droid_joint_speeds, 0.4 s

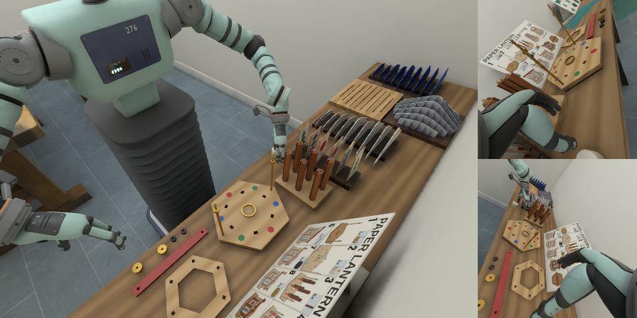R joints 28 54 1 105 113 -108 12, 459 -316 294, 0 0 -100, 64 77 0, 81, tips 13 -10 103, 18 89 104, 3 90 105. L joints 19 54 -35 102 71 -54 8, 436 249 64, 0 0 -100, -77 64 0, 51, tips 13 -8 105, 18 -71 106, 4 -72 105. Torso joints 328. Base. Camera 785 -234 689, -51 44 -74, 70 71 -7

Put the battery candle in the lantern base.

[0.00, 0.00, 0.00, 0.00, 0.00, 0.00, 0.00, 0.00, 0.000, 0.000, 0.000, 0.000, 0.000, 0.000, 0.000, 0.000, 0.000, -0.03, 0.03, 0.01, 0.03, 0.01, 0.01, 0.00, 0.36, 0.000, 0.000, 0.000, 0.000, 0.000, 0.000, 0.000, 0.000, 0.000, 0.000, 0.000, 0.000, 0.000]
